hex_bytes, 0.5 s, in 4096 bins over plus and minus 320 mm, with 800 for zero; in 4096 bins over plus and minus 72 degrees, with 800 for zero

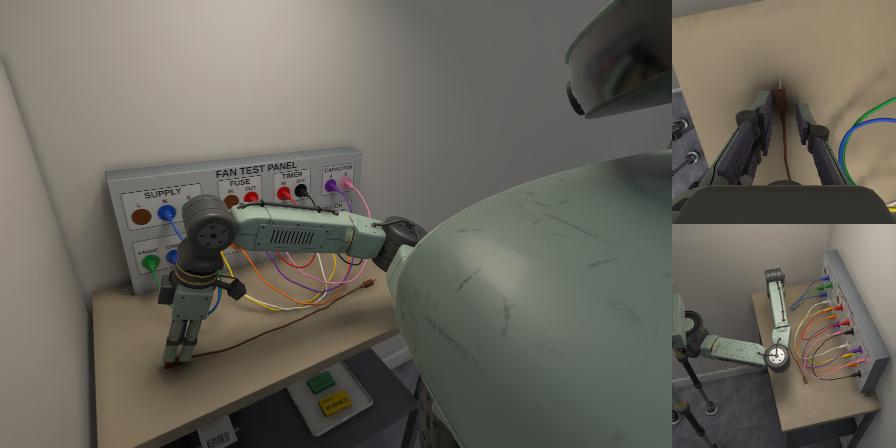R -244 481 444, -29 95 -6, -35 -5 93, 26. Base. Camera 529, 3 46 89, 100 -7 0

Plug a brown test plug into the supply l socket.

7EB7EC8437DB7F987AC7C800800800
